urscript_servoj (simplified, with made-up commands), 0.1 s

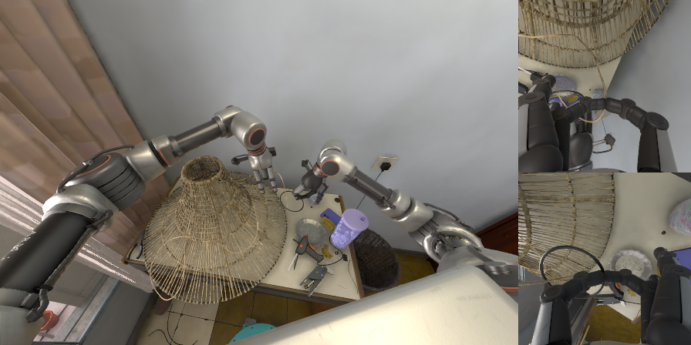R joints 27 48 -31 122 70 -97 132, 497 -287 171, 1 29 -96, 13 -95 -29, 0, tips 0 -9 129, 23 78 145, 0 6 131, -23 78 145. L joints 80 -1 -79 69 -107 76 57, 579 -162 276, 20 -30 -93, 95 -15 26, 0, tips 0 9 129, 23 -77 145, 0 -3 131, -23 -78 145. Torso joints 768. Base. Head -14 45. Camera 129 -20 741, 69 -17 -71, -24 -97 0
right: servoj([0.4640, 0.8427, -0.5416, 2.1301, 1.2210, -1.6939, 2.3095])
right: rq_move(255)
right: set_thumb([0.000, -0.009, 0.129])
right: set_index([0.023, 0.078, 0.145])
right: set_middle([0.000, 0.006, 0.131])
right: set_ring([-0.023, 0.078, 0.145])
left: servoj([1.4037, -0.0123, -1.3872, 1.1966, -1.8725, 1.3192, 0.9918])
left: rq_move(255)
left: set_thumb([0.000, 0.009, 0.129])
left: set_index([0.023, -0.077, 0.145])
left: set_middle([0.000, -0.003, 0.131])
left: set_ring([-0.023, -0.078, 0.145])
set_torso([0.768])
set_base([0.000, 0.000, 0.0000])
set_head([-0.2442, 0.7844])

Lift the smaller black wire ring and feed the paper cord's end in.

right: servoj([0.4710, 0.8464, -0.5359, 2.1281, 1.2324, -1.6996, 2.3073])
right: set_thumb([0.000, 0.008, 0.115])
right: set_middle([0.000, -0.021, 0.107])
left: servoj([1.3744, -0.0081, -1.4124, 1.2417, -1.9024, 1.2994, 1.0377])
left: rq_move(254)
left: set_thumb([0.000, 0.003, 0.125])
left: set_index([0.023, -0.078, 0.145])
left: set_middle([0.000, 0.007, 0.124])
set_base([0.000, 0.000, -0.0001])
set_head([-0.2428, 0.7837])
